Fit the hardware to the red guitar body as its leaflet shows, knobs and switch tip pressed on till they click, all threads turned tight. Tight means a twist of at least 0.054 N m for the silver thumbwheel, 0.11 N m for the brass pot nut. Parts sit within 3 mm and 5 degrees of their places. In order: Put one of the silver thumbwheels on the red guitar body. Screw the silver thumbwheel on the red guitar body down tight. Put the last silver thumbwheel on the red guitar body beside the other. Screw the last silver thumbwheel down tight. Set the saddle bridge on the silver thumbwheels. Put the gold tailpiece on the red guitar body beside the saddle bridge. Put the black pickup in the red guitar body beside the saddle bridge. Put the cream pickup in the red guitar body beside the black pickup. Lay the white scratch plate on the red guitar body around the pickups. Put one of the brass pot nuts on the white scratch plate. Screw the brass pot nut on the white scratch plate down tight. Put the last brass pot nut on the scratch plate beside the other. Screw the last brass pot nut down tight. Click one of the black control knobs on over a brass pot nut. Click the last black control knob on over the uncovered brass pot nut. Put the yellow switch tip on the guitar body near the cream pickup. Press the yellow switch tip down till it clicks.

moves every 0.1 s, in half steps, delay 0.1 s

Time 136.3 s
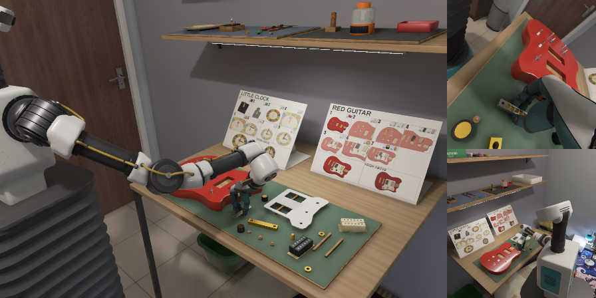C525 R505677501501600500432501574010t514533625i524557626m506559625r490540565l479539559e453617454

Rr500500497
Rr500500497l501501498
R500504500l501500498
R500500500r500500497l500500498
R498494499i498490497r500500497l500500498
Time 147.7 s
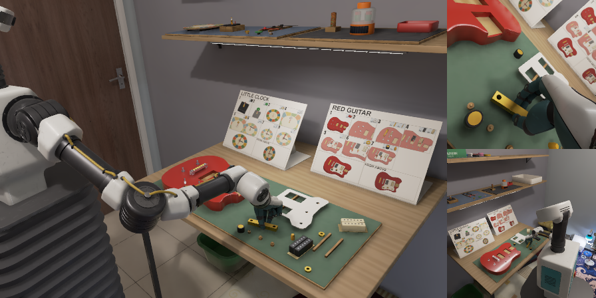C525 R524676481500600500547500588013t515533624i524561625m507561625r490540563l479539556e447615415

R501494496r500500497l500500498
R501484496r500500497l500500498
R499478497
R499472497
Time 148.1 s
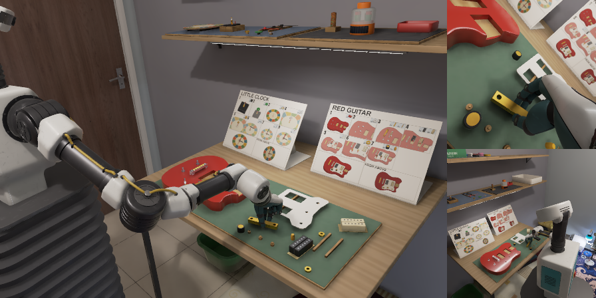C525 R524674481500600500547500588013t515533624i524561625m506560625r490540559l479540553e448614414

R499470496r500501498l500501498
R499480496
hold
Rr499501499l500501499
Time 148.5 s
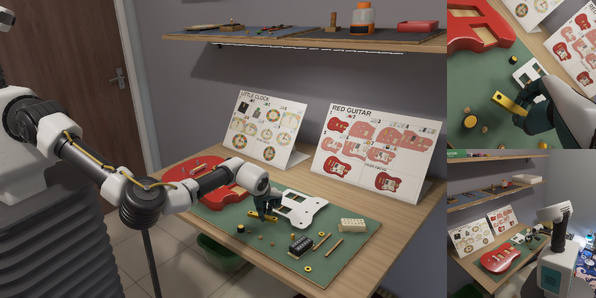C525 R523668481500600500547500588013t515533624i524561625m506560625r491541557l479541551e449610411

hold
hold
Rr500502499
R500504494
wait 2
R500502494
hold
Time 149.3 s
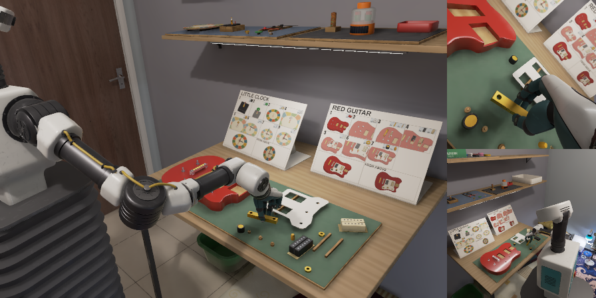C525 R524669480500600500547500588013t515533624i524561625m506560625r490543556l478542551e449610411

hold
R499480496
R498456499
R493434512499494496500
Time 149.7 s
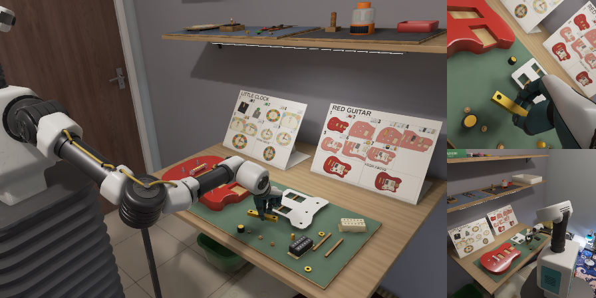C525 R524665480500600500547500588013t515533624i524561625m506560625r490543556l478542551e450608410

R485428529500488489500
R473434550496480471500
R464450566493476455500
R460470570495474443500
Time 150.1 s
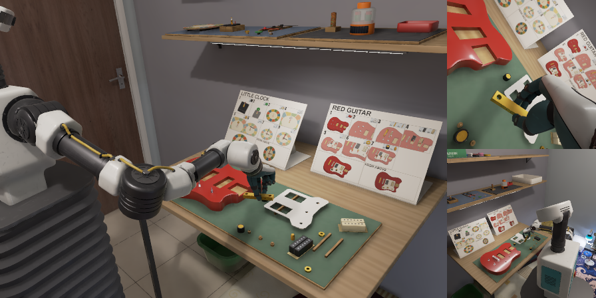C525 R520651490515599498537496593013t515533624i524561625m506560625r490543556l478542551e452599406

R462484569496474441500
R458496581497472450500
R451500593497468461500
R447502600496464477500
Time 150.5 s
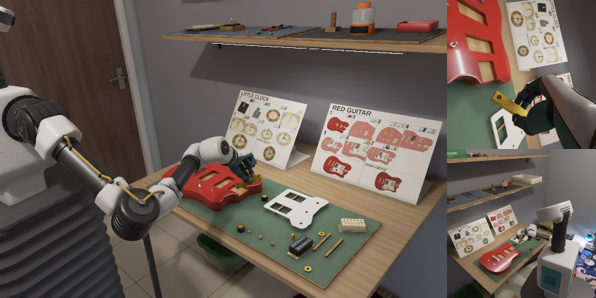C525 R513647508551586502515489598013t515533624i524561625m506560625r490543556l478542551e444618412

R444502601495464492500
R441500598494464498500
R436502594494464500500
R433502591494464498500
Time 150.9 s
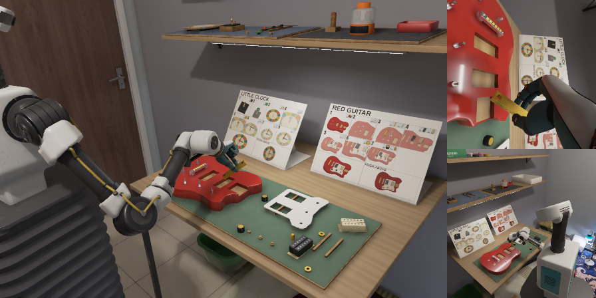C525 R500647531555582513488493599013t515533624i524561625m506560625r490543556l478542551e434636436

R431502592494464498500
R428502587494466498500
R427502584494466500500
R426502582488466515500
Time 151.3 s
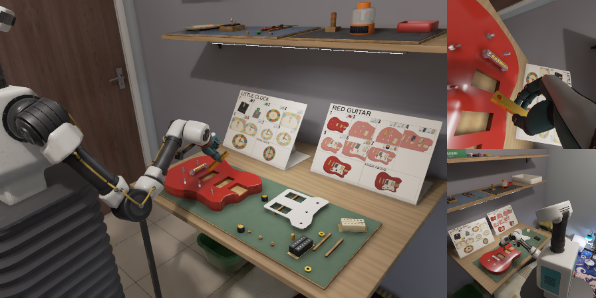C525 R484647551552582523462498593013t515533624i524561625m506560625r490543556l478542551e425641460

R432498575481468529500
R439496569474470544500
R445498559469472550500
R447502553470474547500
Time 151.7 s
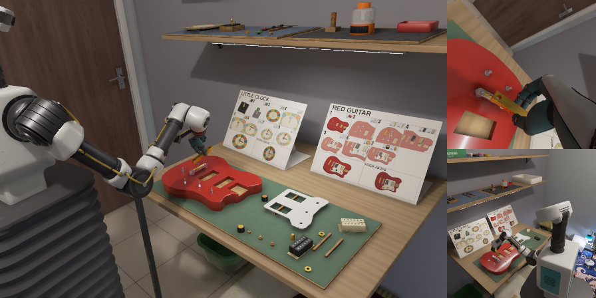C525 R469647568526595518442500581013t515533624i524561625m506560625r490543556l478542551e422634483

R444506548475474540500
R453524536483480528500
R467544520493488512500
R481554506499494504500
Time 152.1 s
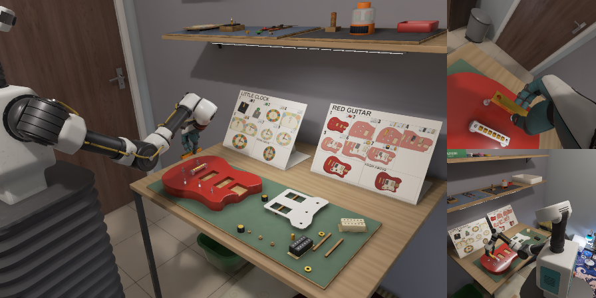C525 R457651577500600504429497571013t515533624i524561625m506560625r490543556l478542551e426619499

R494546498t501516495
R500528494
hold
hold
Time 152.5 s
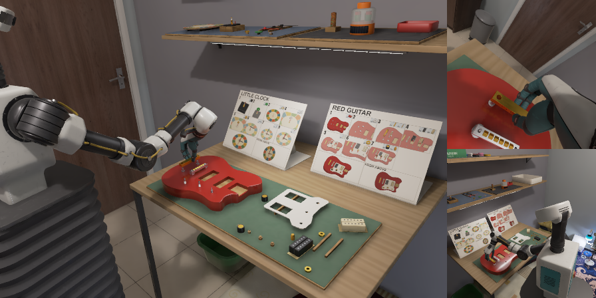C525 R456659578499600504428497569013t515533624i524561625m506560625r490543556l478542551e424619500

hold
R499504496
R499508496498500499500
R499510496
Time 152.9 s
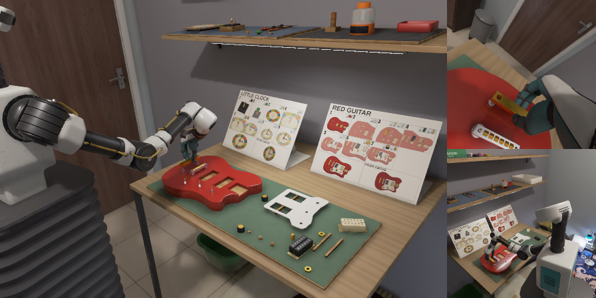C525 R456660578500600504428497569013t515533624i524561625m506560625r490543556l478542551e424619500

R499510496
R499510496
R499510496
R500512494
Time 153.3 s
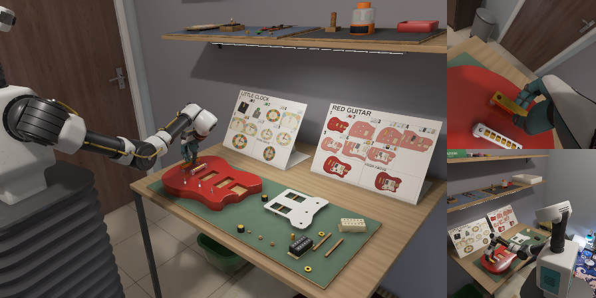C525 R456662578500600503428498569013t515533624i524561625m506560625r490543556l478542551e424618500

R500512494
R500512494
R498510495
R498508495
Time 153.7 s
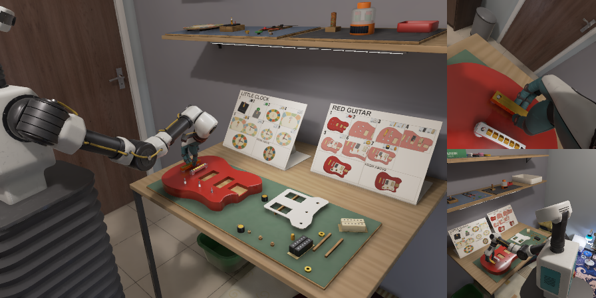C525 R456664578500600503428498569013t515533624i524561625m506560625r490543556l478542551e424619500

hold
hold
Rt501515496
Rt500507498i499497499m500496498
Rt500499500i500501500m500501500
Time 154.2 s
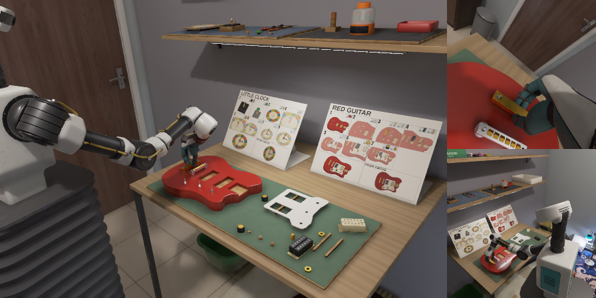C525 R456665578500600503428498569013t515533624i524561625m506560625r490543556l478542551e424619500

Rt500498500i500503500m500503500
Rt500496500i500505500m500505500
Rt500496500i500504500
Ri500502500m500504500
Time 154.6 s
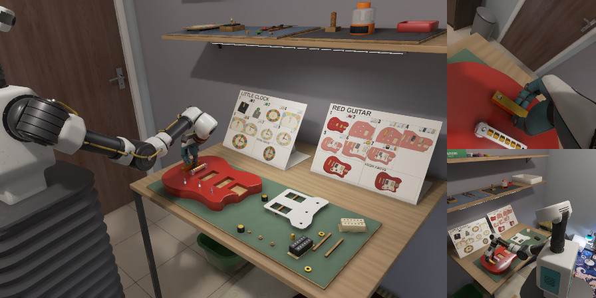C525 R456665578500600503428498569019t515530624i524564625m506563625r490543556l478542551e424619500

Ri500501500m500502500r500499502l500499501
Rt500498500i500502500m500502500r500498506l500498505
R500484494t500487500i500513500m500513500r500498505l500499504
R502462494500502500500r500497505l501499506
